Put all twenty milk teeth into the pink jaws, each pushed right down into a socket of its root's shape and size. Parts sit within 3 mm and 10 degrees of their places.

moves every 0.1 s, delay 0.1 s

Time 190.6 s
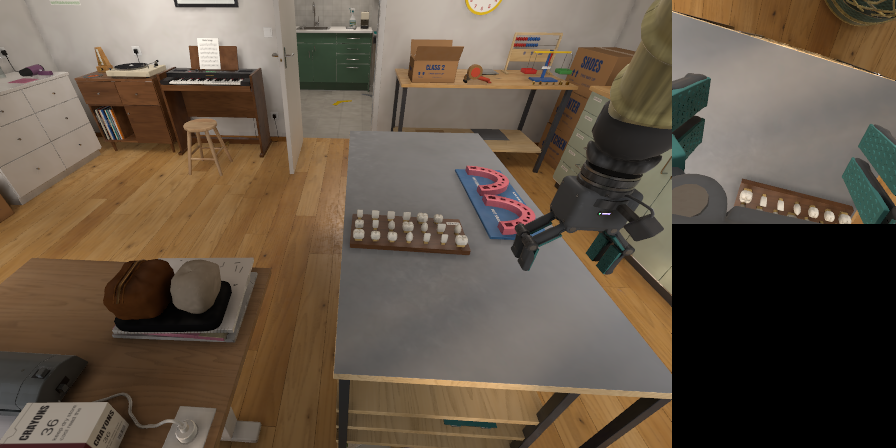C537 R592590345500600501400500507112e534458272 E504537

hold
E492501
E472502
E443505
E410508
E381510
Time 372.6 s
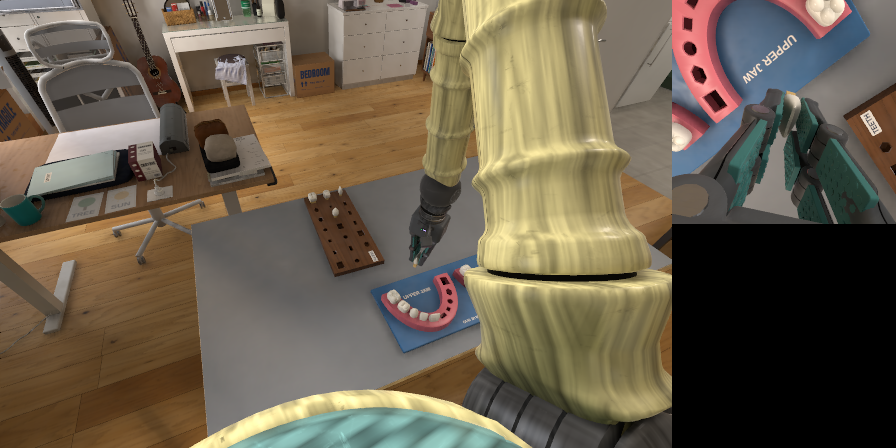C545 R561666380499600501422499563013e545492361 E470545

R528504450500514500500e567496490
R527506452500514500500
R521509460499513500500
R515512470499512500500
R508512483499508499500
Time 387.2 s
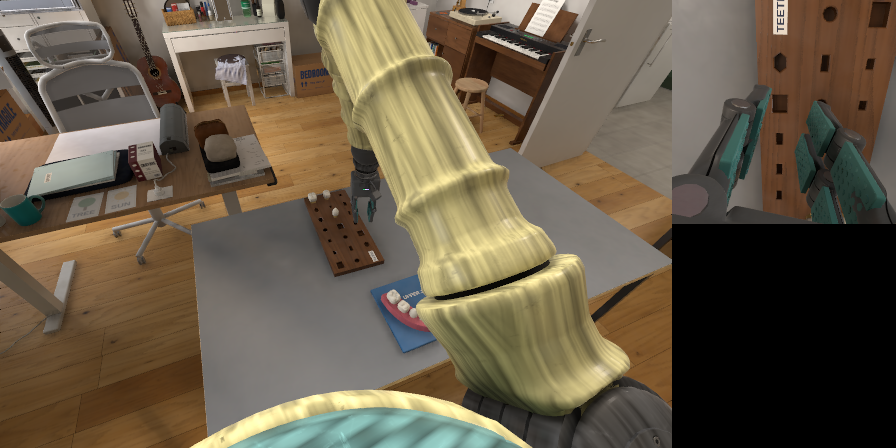C545 R516670441500600499401500489034e499518369 E470545

R465506543501490500500
R465509541501489500500
R472514534501490500500
R481517525502491501500
R490516514502494501500
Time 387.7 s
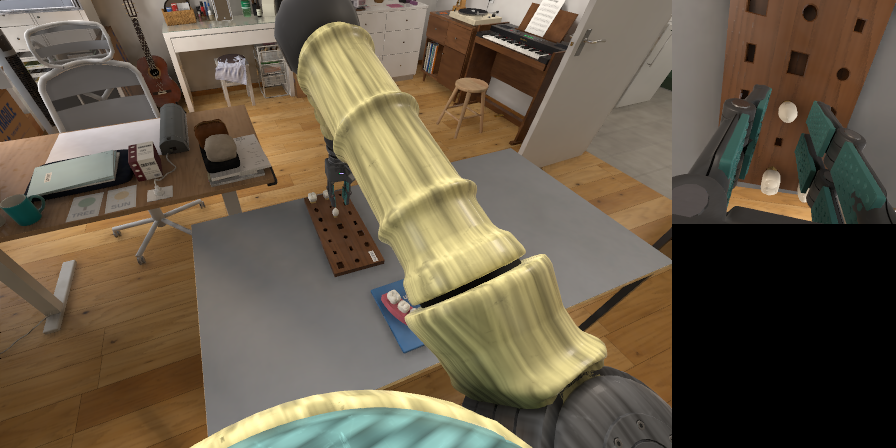C545 R500674460501600499404501472034e493535374 E470545

R496512506501497500500
R499507501
hold
hold
hold
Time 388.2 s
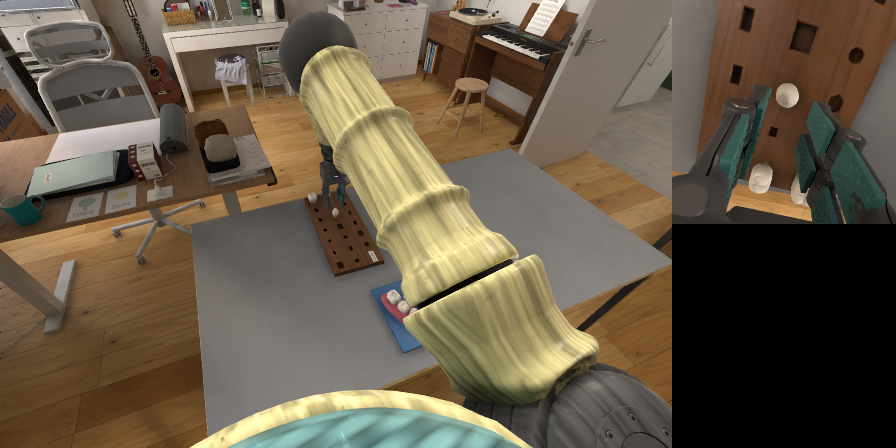C545 R498679462501600500405501468034e493539376 E470545

hold
R499513499500499501500
R500525499
R501526500
R501516501
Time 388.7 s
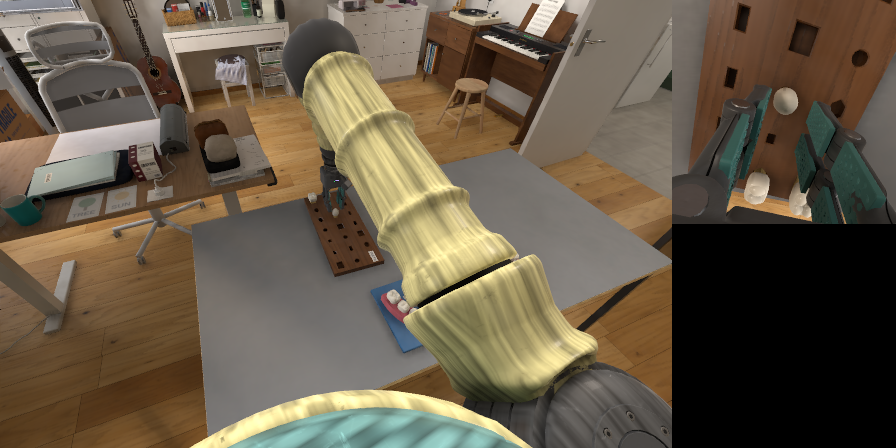C545 R498686462500600500406500467034e495545378 E470545

R500507499
hold
hold
R500500500500500500466
hold
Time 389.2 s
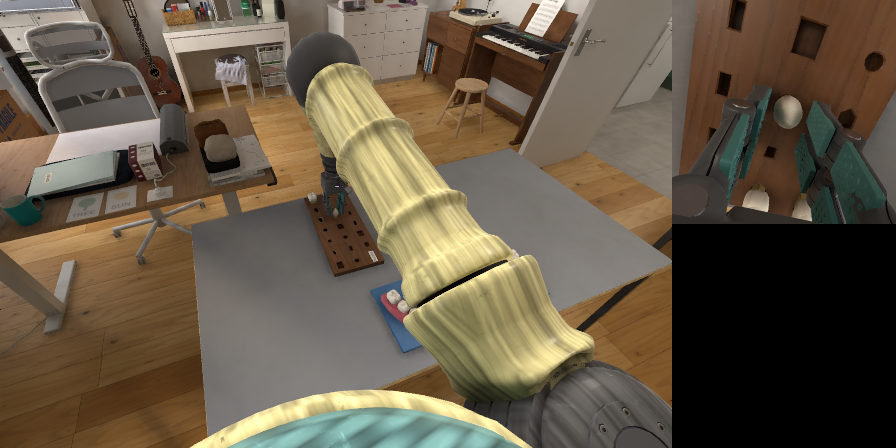C545 R499689462500600500406500467034e495546378 E470545

hold
hold
hold
hold
R500493500e496496497
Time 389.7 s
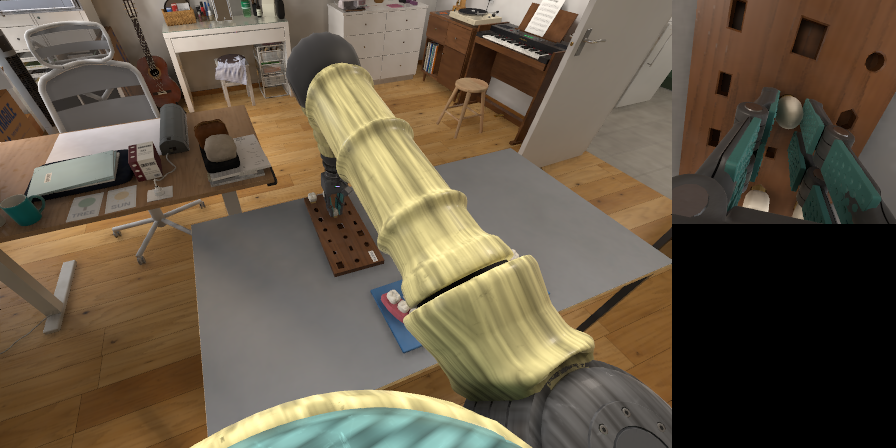C545 R499689462500600500406500467020e495546378 E470545

R500484500
R499473499
R501466497500501500500
R509461490500503500500
R518461479500506500500
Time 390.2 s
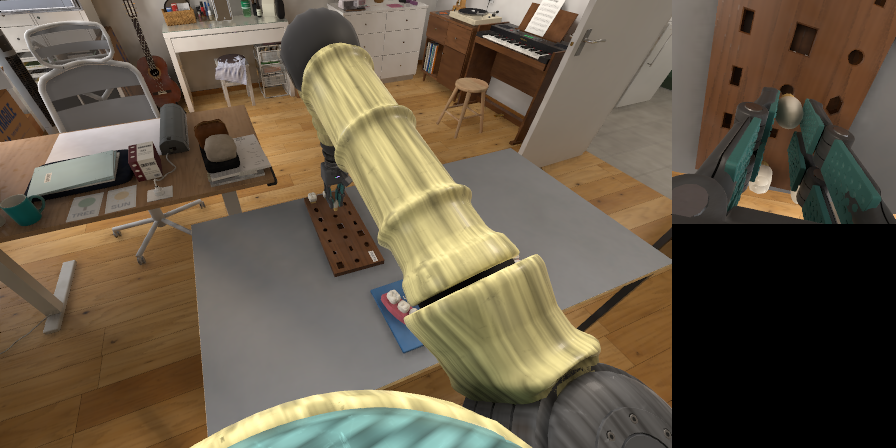C545 R500675460499600501405500469020e495534374 E470545

R527470469499507500500
R534482462499507500500e510465488
R537492459499508500500
R537497459499508499500
R537499458499507499500
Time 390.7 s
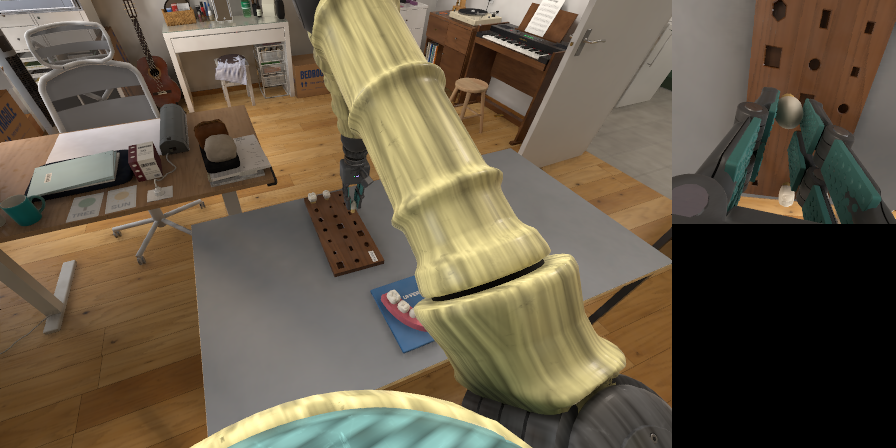C545 R519666439499600501401499484020e502514368 E470545

R537500458500507500500
R537500458500508500500
R538500458499508500500e525482496
R538499458499507500500
R537499458499507500500
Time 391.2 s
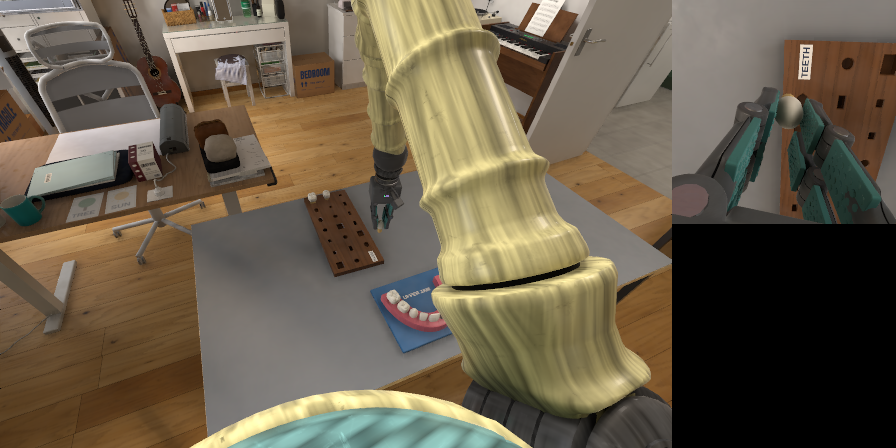C545 R540666416498600501400498498020e518503366 E470545

R537499458499508499500
R537500458499508499500
R537499458500507500500
R538499459500507500500
R538500458499508500500
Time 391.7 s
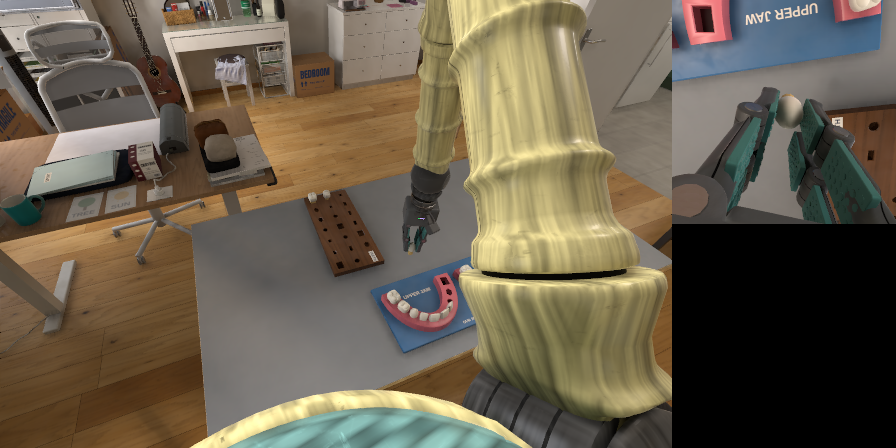C545 R559666393498600501401498512020e541494363 E470545

R537502458499508500500
R536504458499507499500
R536506460500507499500
R529509467500507500500
R521512475499506500500
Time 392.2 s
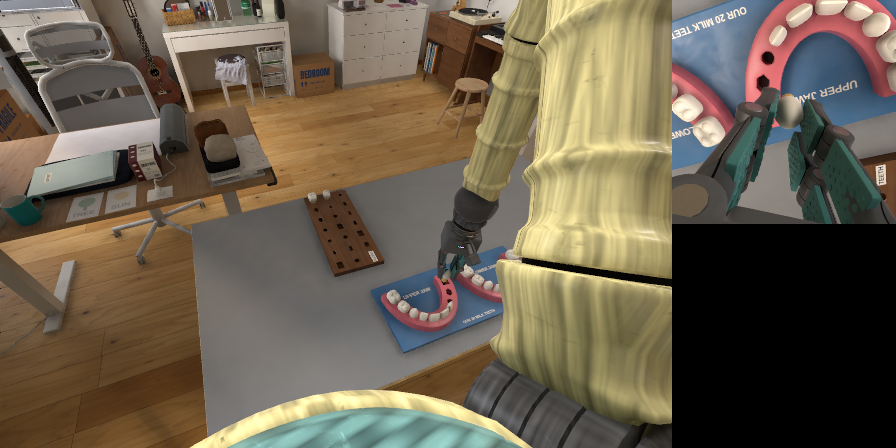C545 R576669375498600501403498524020e570493359 E470545

R512512486499504499500
R505510494500502499500
R501505498
R500501499500501500500
hold
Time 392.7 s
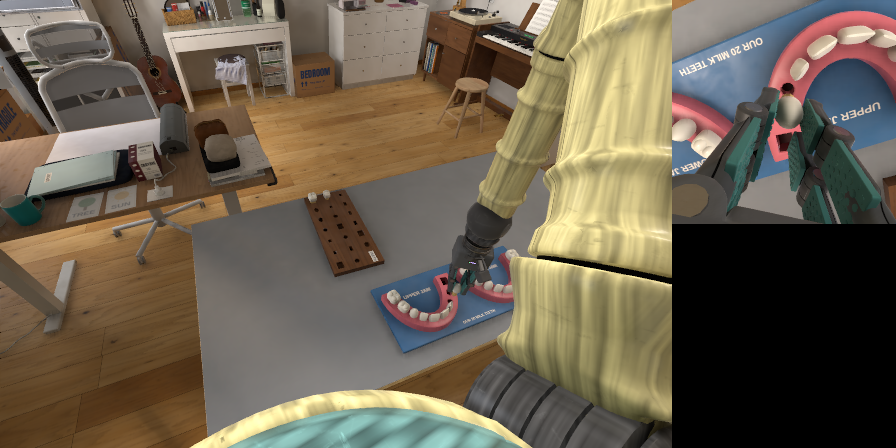C545 R579674371498600501404498528020e576497360 E470545

hold
hold
hold
R499512500499500500500
R498524500
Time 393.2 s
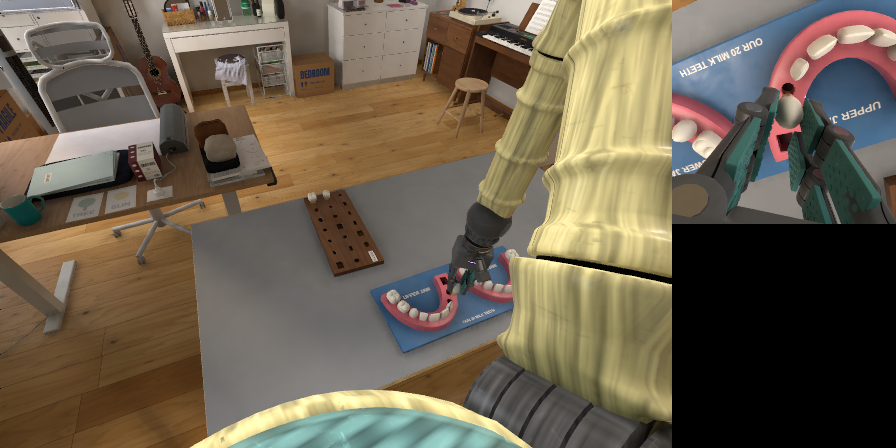C545 R579677371499600500404499528020e577498362 E470545

R499526500
R500520500
R500516499500500500500
R499515499
R499509500
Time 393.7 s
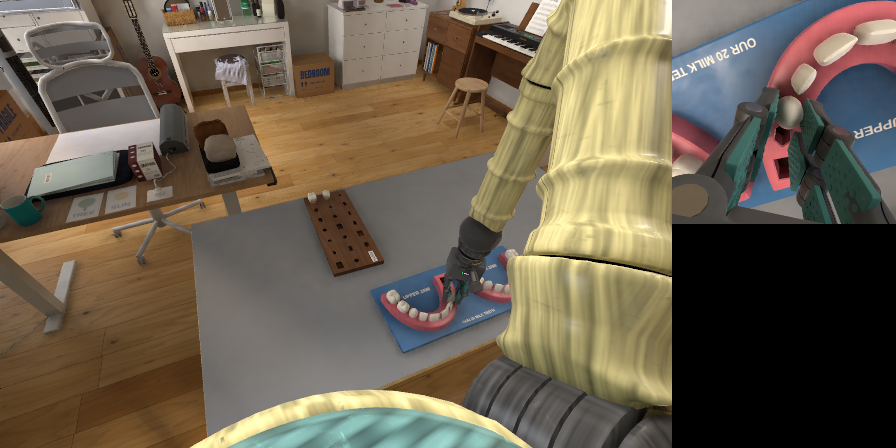C545 R579687371499600499404499528020e582509368 E470545

R500503500
hold
hold
R500502500500500500510
R500502500500500500508
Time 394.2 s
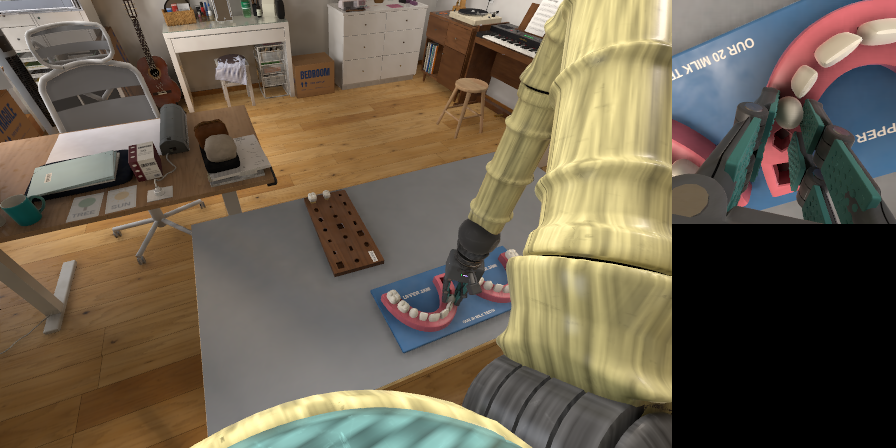C545 R579687371499600499404499528025e582510368 E470545

hold
hold
R499496499
R499490499
R499481500
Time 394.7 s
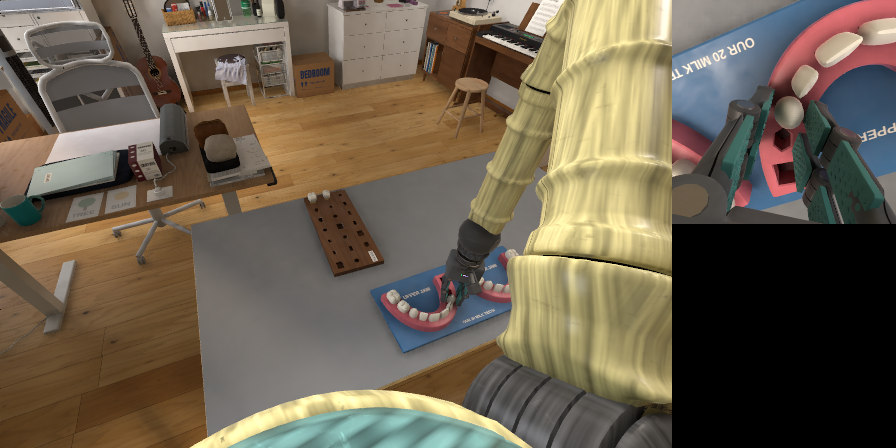C545 R579686371499600499404499528029e581508367 E470545

R499474500
R494470507500498500508
R483470520500496500500
R474475533500494499500e437482500
R468485540500494499500e434493505
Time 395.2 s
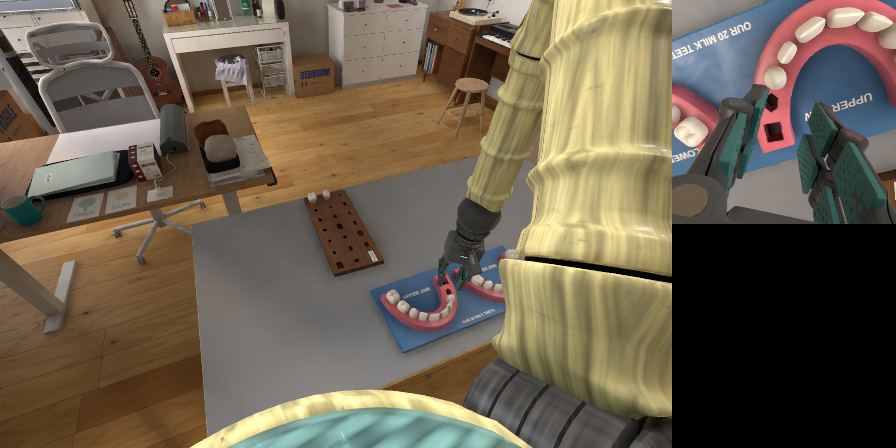C545 R573671379499600499403499523037e562496363 E470545

R465493543500494500500e440503508
R466498543500494501500e447508508
R466500544501493501500
R466500544501493500500
R466500543501494500500
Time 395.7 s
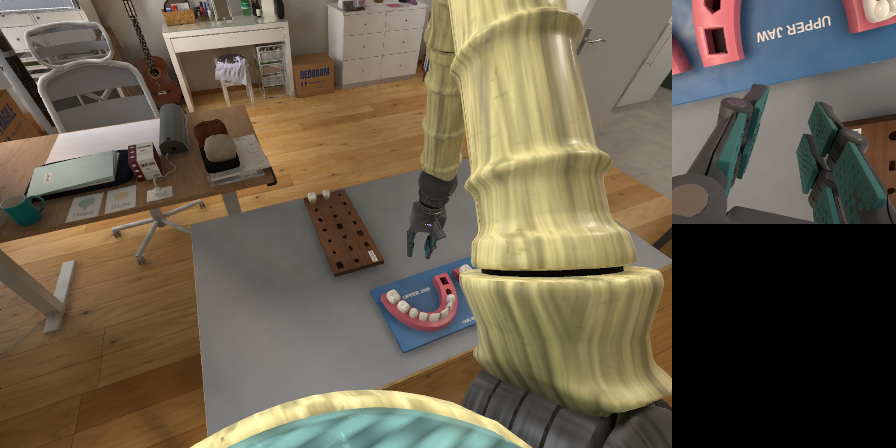C545 R555670402499600499401499511037e532500367 E470545

R466500543501494500500
R466500543500494500500
R466500543500494501500
R466500544501494501500e471519504
R466500544501493500500
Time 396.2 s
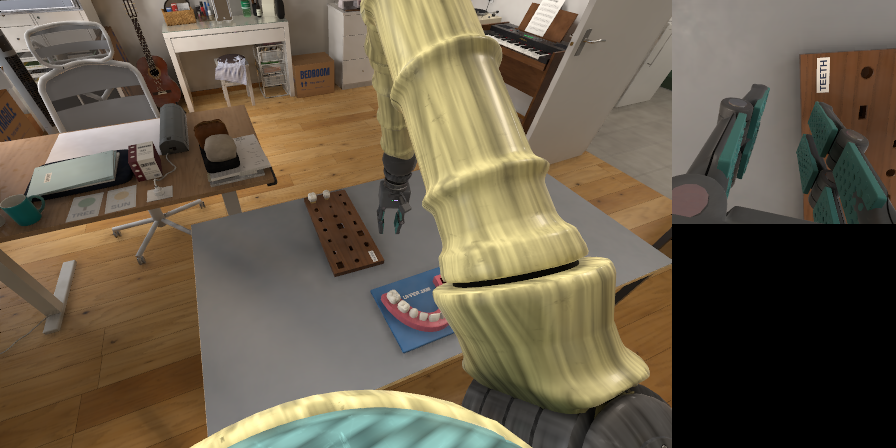C545 R537669426499600499400499500037e513510369 E470545

R466500543501493500500
R466500543501494500500
R466500543501494501500
R466500543501494501500e482525506
R467500543501494500500
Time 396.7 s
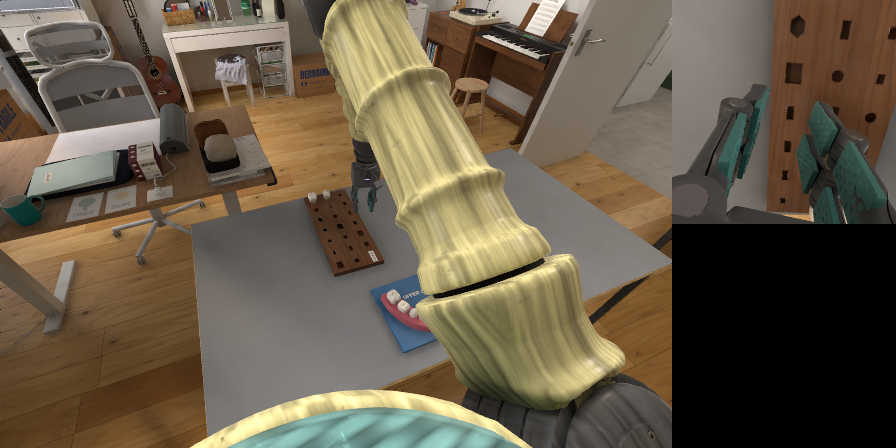C545 R518669450499600499401499488037e500523372 E470545

R466500543501494500500
R466500543501494500500
R467502543501493501500
R467505544501493501500
R467508544501494500500e498546512
